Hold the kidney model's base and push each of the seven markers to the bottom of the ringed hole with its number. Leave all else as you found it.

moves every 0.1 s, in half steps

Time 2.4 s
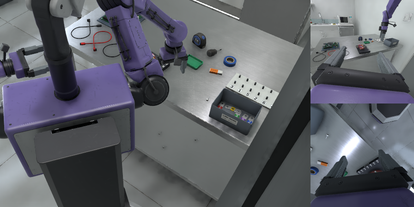C549 R525742499500600500405500469094e476629462 L405717492587507549547515413094e319666408

R500500500500500500460
R504504499499496498460
R510510497498488494460
R517520495496478489473
R524528495495468483500
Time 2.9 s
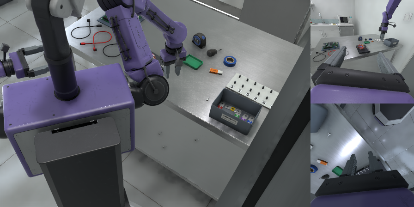C549 R526743498503600499407502463037e476630463 L405717492587507549547515413094e319666408

R527534494494462479500
R530536495495460478500
R532536494495458478500e506512521
R532536494495458476500e511512522
R532536494493458477500e509514522
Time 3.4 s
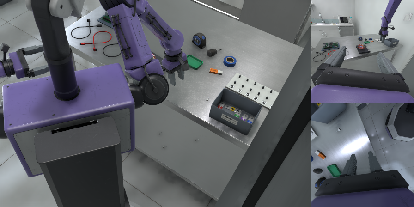C549 R533751497519598498423514438037e476633468 L405717492587507549547515413094e319666408

R532536494493458477500
R532534494495458476500
R532532496495458478500
R530530497495458478500
R530526497494458479500
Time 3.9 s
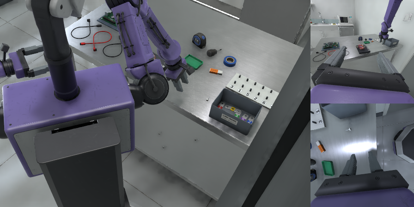C549 R539758496534594502449521417037e480636474 L405717492587507549547515413094e319666408

R530524495495460476500
R530522497495460476500
R529520497495458476500
R529516497494458479500
R529514498494458479500
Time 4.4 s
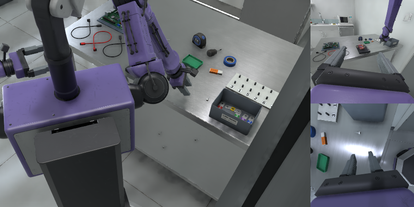C549 R546763496548587512483522404037e484640479 L405717492587507549547515413094e319666408

R530510497495458478500
R529508498495458476500
R527506500495458476500
R527504498493458477500
R527500500495458478500
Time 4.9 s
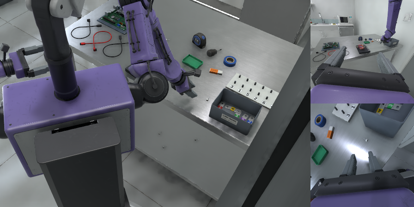C549 R553765495557579524517518403037e488644483 L405717492587507549547515413094e319666408

R527498498495458478500
R527496498495458478500
R527494498493458477500
R527492500495460476500
R525492499495460476500
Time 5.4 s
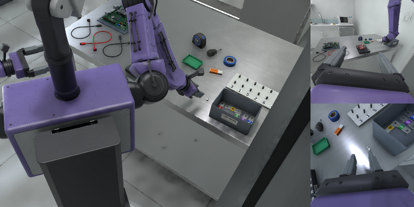C549 R558764495559571538545510411037e491649487 L405717492587507549547515413094e319666408

R525494499495458478500
R527496498494458479500e510544526
R527498500494458479500
R527502500494460479500
R528510502496464480500e515570527
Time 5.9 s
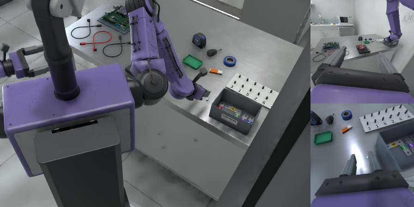C549 R564763495555564554572495431037e493658493 L405717492587507549547515413094e319666408

R528522502497472484500e515572527
R526536503e518570524
R520534502
hold
hold
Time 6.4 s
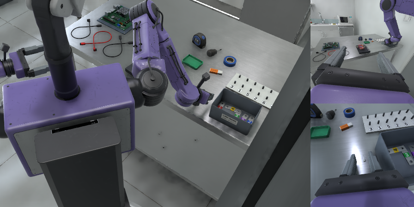C549 R568769496553561558578490439037e497670497 L405717493587507549547515413094e319666408

R500500500500500500500
hold
R500500500
hold
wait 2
R506512498500500500485
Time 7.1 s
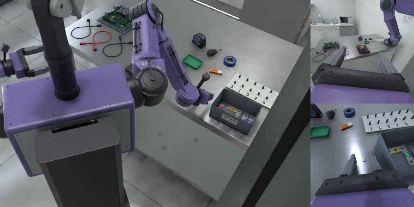C549 R568769495553561558578490439037e497671497 L405717492587507549547515413094e319666408

R512524498
R512532498
R508528500
R502518499
R500508500
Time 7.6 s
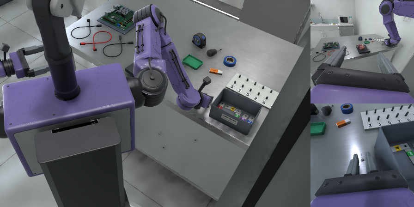C549 R570774495553561558578490439022e500675498 L405717492587507549547515413094e319666408

hold
R500500500500500500478
hold
hold
hold
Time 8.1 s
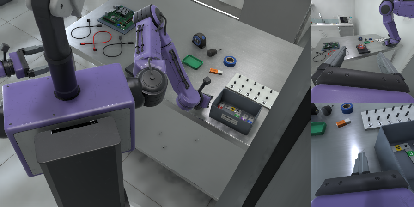C549 R570774495553561558578490439000e500676498 L405717492587507549547515413094e319666408

hold
hold
hold
hold
hold
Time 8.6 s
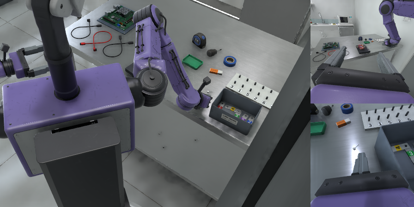C549 R570774495553561558578490439000e500676498 L405717492587507549547515413094e319666408

hold
hold
hold
hold
hold
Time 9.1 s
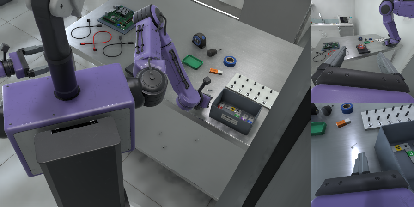C549 R570774495553561558578490439000e500676498 L405717492587507549547515413094e319666408

hold
hold
R490482503500502500538
R481468506502508499500
R473464502502520499500
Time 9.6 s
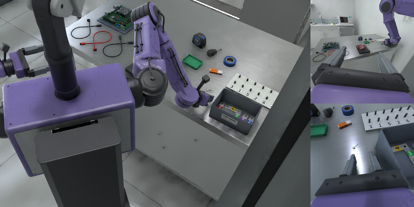C549 R568771496555561557577491437038e498673498 L405717493587507549547515413094e319666408

R471474494504534499500
R471488488506542500500
R477496486506546500500
R485500492506546500500
R494500502506546500500
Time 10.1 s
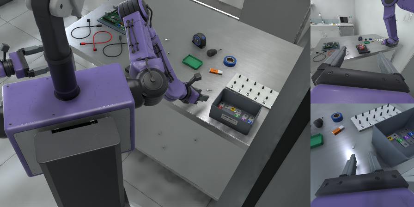C549 R563769494570559541554494416038e487665494 L405717492587507549547515413094e319666408

R504502513506546498500
R512502526504546499500
R519502536504544501500e455514489
R526500542504542501500e451524490
R529502546504540501500e454540493
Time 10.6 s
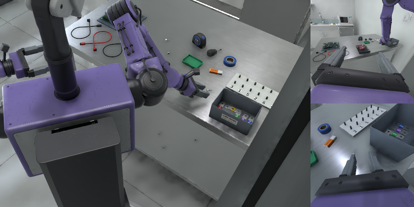C549 R567769500580557518524497403038e478666492 L405717492587507549547515413094e319666408

R527502548506536500500e475536499
R525502547506530500500
R521502540504526501500
R515500522
hold
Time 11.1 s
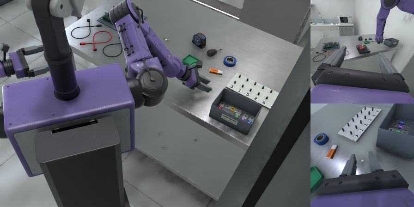C549 R572769508582557504505500400038e480669493 L405717493587507549547515413094e319666408

R502500501
R500498500500502500500
hold
hold
hold
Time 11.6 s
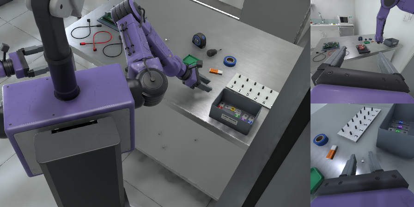C549 R572769508582557503504500400038e482668494 L405717492587507549547515413094e319666408

hold
hold
R502514499500500500485
R504526501
R505534503
R505530503
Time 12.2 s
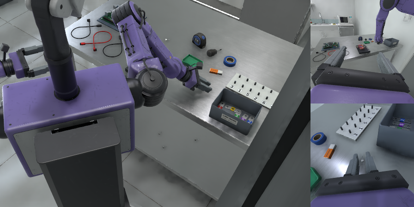C549 R572773509582557503504500400023e482671495 L405717492587507549547515413094e319666408

hold
hold
R499502498
hold
hold
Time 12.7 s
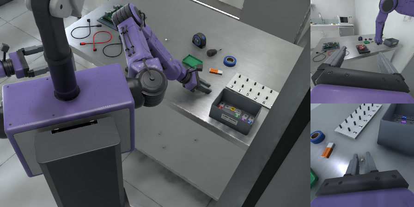C549 R573775509582557503504500400023e482674495 L405717492587507549547515413094e319666408

R499502498500500500477
hold
hold
hold
hold
hold
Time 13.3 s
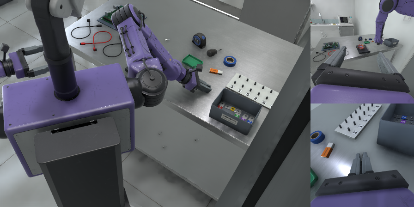C549 R572775508582557503504500400009e482674495 L405717492587507549547515413094e319666408

R501480502
R499456504499500504500
R489430520500504513500
R478422536501508525500
R466428552502512535500
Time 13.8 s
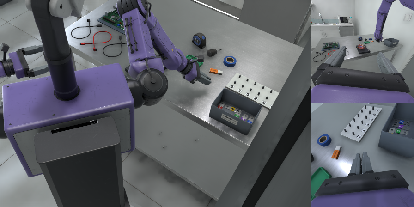C549 R570764512577564501501501400009e487660492 L405717492587507549547515413094e319666408

R461442558502514541500
R457452564501514544500
R455456566501514546500
R454454567501514546500
R453452565501514546500
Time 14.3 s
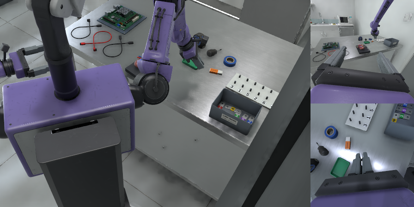C549 R561753526553585495490501400009e516640481 L405717492587507549547515413094e319666408

R452452563501514544500
R454452560503514543500
R451452557503514543500
R449452553503514545500
R446450550501514546500
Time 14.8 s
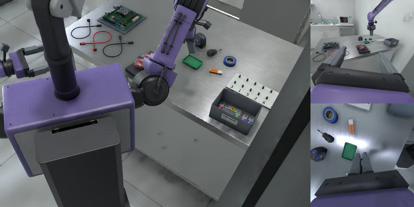C549 R552744537526596493481498402009e532640474 L405717492587507549547515413094e319666408

R448450547501514544500
R445450544503514543500
R443450540503514543500
R442448537503514545500
R441446533501514546500
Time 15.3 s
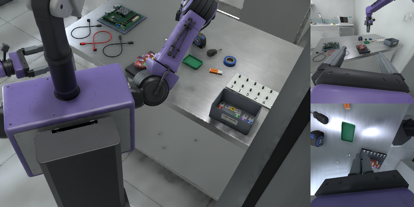C549 R539732547490599494472492404009e540645473 L405717492587507549547515413094e319666408

R440446529501514546500
R439446525501514544500
R438444521503514543500
R435444520503514543500
R435442520503514545500
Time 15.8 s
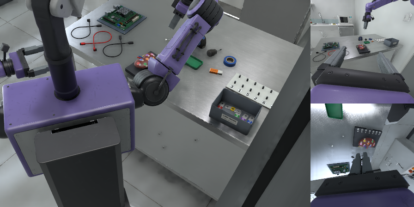C549 R525720552459591498466483407009e544648472 L405717492587507549547515413094e319666408

R437442519501514546500
R437442519501514546500
R441444518501514544500
R448450516501512537500
R460460512501508529500
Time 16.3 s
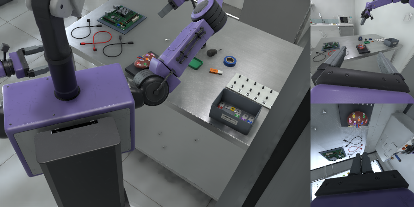C549 R513708556434575505464474411009e548652471 L405717492587507549547515413094e319666408

R475474508501504518500
hold
hold
hold
hold
R500506500e504510499 L500506500e500506500
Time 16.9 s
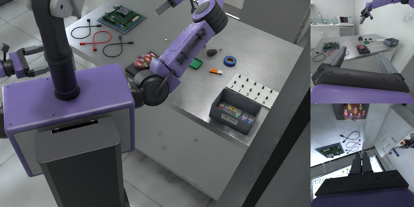C549 R511706557429571506465472411009e549653471 L405717492587507549547515413094e319666408

R500518500e504520499 L500516500e500516500
R500532500e502534499 L500530500e500532500
R500546500e500544500 L500544500e500544500
R500556500e500552500 L500558500e501554502
R500564500e502556499 L500566500e499560504
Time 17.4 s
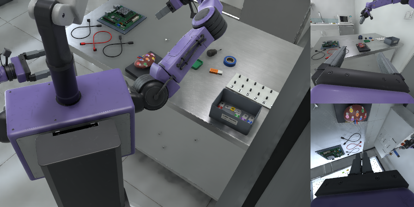C549 R511713557429571506465472411009e549660471 L405724492587507549547515413094e319672408

R500562500e502556499 L500562500e499558504
R500554500e502552499 L500554500e501552502
R500550500e500550500 L500550500e500550500
R500546500e499548498 L499548498e499548498
R500550500e500550500 L499550498e500550500
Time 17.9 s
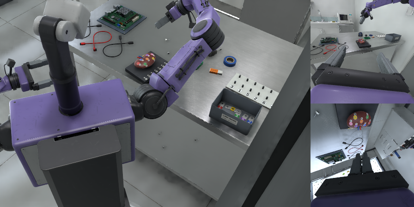C549 R511725557430571506465472411009e549671471 L405736492587507549547515413094e318684409

R500548500e500548500 L500548500e500548500
R500548500e499548498 L500548500e500548500
R500548500e499548498 L500548500e500550500
R500546500e499548498 L500546500e499548498
R500546500e499548498 L500546500e500548500
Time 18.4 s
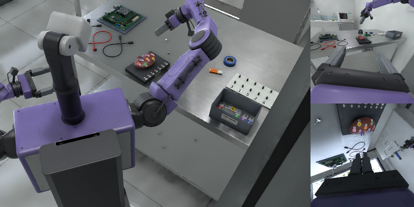C549 R511736557430571506465472411009e549682471 L405747492587507549547515413094e318694409

R500546500e499548498 L500546500e500548500
R500548500e499550498 L500548500e500548500
R500552500e500552500 L500552500e500552500
R500550500e500552500 L500552500e500552500
R500546500e499550498 L500548500e499550498
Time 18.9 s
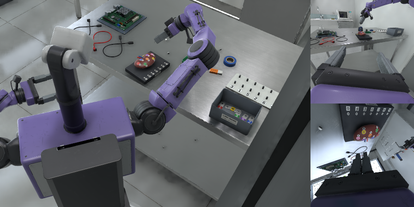C549 R511746557430571506465472411009e549692471 L405757492587507549547515413094e319705409

R500536500e499546496 L500536500e500542494
R499524498e499530498 L499522498e500528494
R499510498e499516498
hold
L500502500
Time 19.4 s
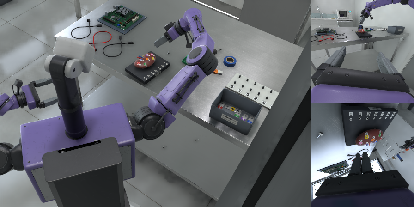C549 R511751557430571506465472411009e549698471 L405762492587507549547515413094e319711408

hold
hold
Le497508497
Le491524490
Le483538480
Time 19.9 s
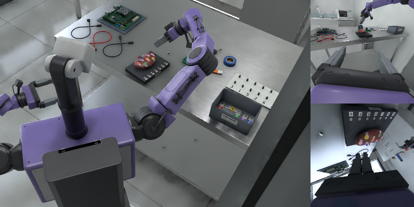C549 R511751557429571506465472411009e549698471 L405762492587507549547515413094e318712407

L500500500500500500460e483546480
R498504501 L510494514497498503460e489536491
R498508499 L526486530493494504460e500514515
R498510499 L550472554490490507460
R499512498 L568462571485486511460
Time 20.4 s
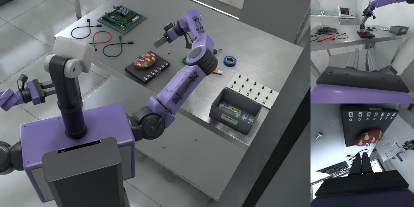C549 R510752557430571506465472411009e549698471 L409760497586510551549513414024e317718408

R499510498500502500500 L584458583483484512485
R499510498 L591460585481484512500
R498510499 L600468580481484512500
R498510499 L606476574481484514500
R498512499 L614488565481484514500
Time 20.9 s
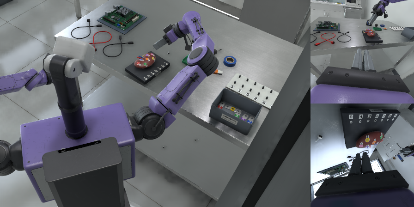C549 R510754557430571506464472411009e550699471 L431752515577527558558507419009e327715428

R498510499 L616496558483484512500
R497508497 L618504551485484511500
R499504498 L623510546486484509500
L627518540486486509500
L628524536486486509500
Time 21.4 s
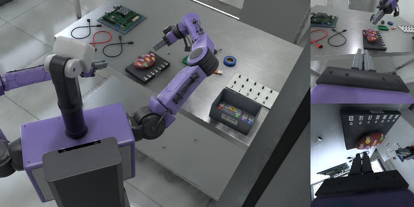C549 R510755556430571506464472411009e550699471 L457754526569540561566502425009e344725448

L628526534486488510500
L626526530486488510500
L613524526488490510500
L592520520492490507500
L558514511495494506500
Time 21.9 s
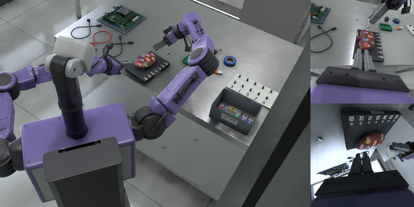C549 R510756556430571506464472411009e550699471 L479759532562549562571500430009e370725459

L529506506
hold
L502500499500500500500
hold
hold
R499512496 L506514505
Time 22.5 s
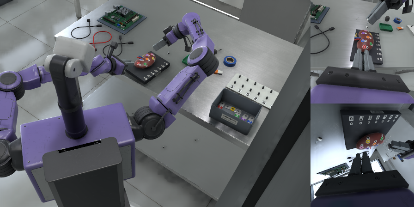C549 R510756556430571506464472411009e550699471 L482760532560550562572500431009e375725460

R498520494 L509528508
R498524494 L514540510
R499518496 L516542510
L511536507
L506528505
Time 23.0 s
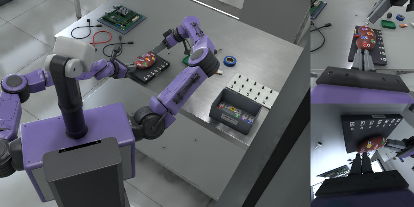C549 R510759555430571506464472411009e551700471 L485767534560550562572500430009e378729460

L501518502
L502514499
hold
L500506500
hold
hold
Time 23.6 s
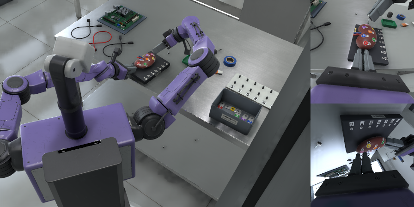C549 R509759555430571506464472411009e551700471 L485769534560550562572500430009e379731461

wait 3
R499504502
R496506501
R494508502
R496506501
R498506501
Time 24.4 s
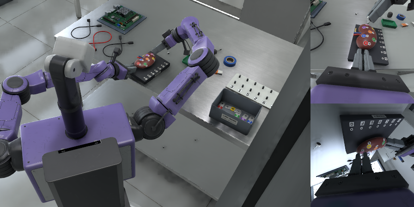C549 R509760555430571506464472411009e551700471 L485769535560549562572500430009e379731460

R498508499
R498510499
R498512499
hold
hold
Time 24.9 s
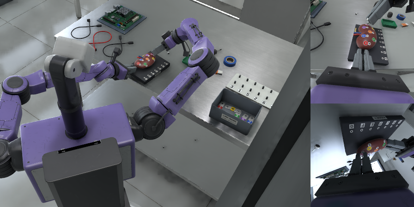C549 R508762555429571506464472411009e551701471 L485769535560549562572500430009e379731460

hold
R500502500500500500510
R500502500500500500506
hold
hold
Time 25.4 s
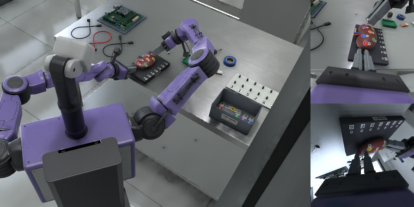C549 R508762555429571506464472411015e551701471 L485769535560549562572500430009e379731460

R499498502
R498486507
R493474512
R488466516
R482470516
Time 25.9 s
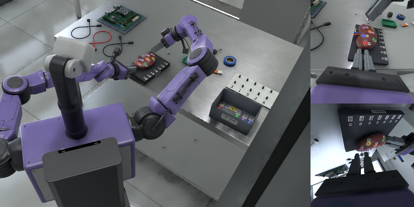C549 R507758557430571506464472411015e550700472 L485769535560549562572500430009e379731460

R485480513
hold
hold
R501500502500500500485
hold
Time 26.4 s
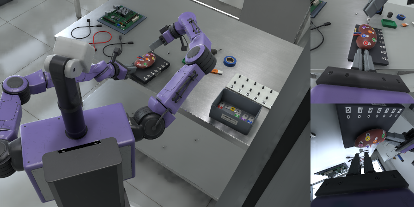C549 R506756558430571506464472411000e548699473 L485769535560549562572500430009e379731460

hold
hold
R500502500
R498508499
R497514497
R495520497
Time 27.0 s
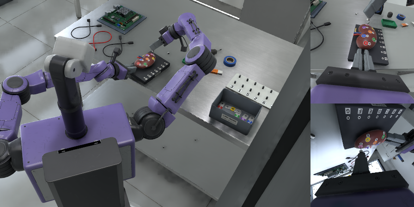C549 R505757558430571506464472411000e548699473 L485769535560549562572500430009e379731460

R495522497
R497520497
R497516497
hold
hold
hold
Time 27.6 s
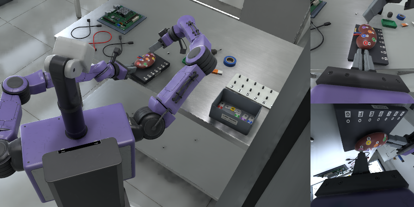C549 R505759557429571507464472411000e549699473 L485769534560549562572500430009e379731461

R498512499
R498514499
R498516499
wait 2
R503494503499498498500
R509476508501496496500
R514468510507488488500
